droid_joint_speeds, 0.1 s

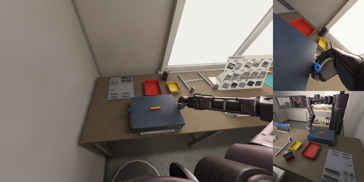R joints 108 80 -148 112 27 -41 89, 416 -392 102, -1 0 -100, 94 -33 -1, 28, tips 13 19 104, 20 60 105, 6 60 105, -8 34 55, -18 33 49. Torso joints 757. Base. Head -12 48. Camera 127 -20 657, 66 -14 -74, -21 -98 0

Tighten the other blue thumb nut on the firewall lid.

[0.10, 0.16, -0.01, -0.35, 1.23, 0.96, -2.37, 0.65, 0.000, 0.000, 0.000, 0.000, 0.000, 0.000, 0.000, 0.000, 0.000, 0.000, 0.000, 0.000, 0.004, -0.001, 0.009, 0.000, 0.000, 0.000, 0.00, 0.00, 0.00]
